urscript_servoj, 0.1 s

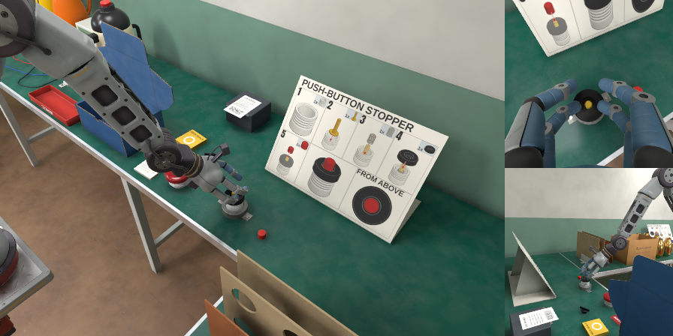R joints 29 32 125 -2 -18 91, 837 -294 88, 59 -32 -74, -47 -88 0, 28, tips 18 -22 147, 18 22 146, -18 20 145, -18 -20 145. Torso joints 361. Base. Camera 336 -761 811, 56 46 -69, 64 -77 0
servoj([0.5034, 0.5507, 2.1731, -0.0265, -0.3192, 1.5880])
rq_move(197)
set_thumb([0.018, -0.022, 0.147])
set_index([0.018, 0.022, 0.146])
set_middle([-0.018, 0.020, 0.145])
set_ring([-0.018, -0.020, 0.145])
set_torso([0.361])
set_base([0.000, 0.000, 0.0000])

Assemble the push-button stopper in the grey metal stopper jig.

servoj([0.5074, 0.5432, 2.1723, -0.0271, -0.3077, 1.5889])
rq_move(175)
set_thumb([0.018, -0.029, 0.147])
set_index([0.018, 0.029, 0.146])
set_middle([-0.018, 0.035, 0.148])
set_ring([-0.018, -0.036, 0.148])
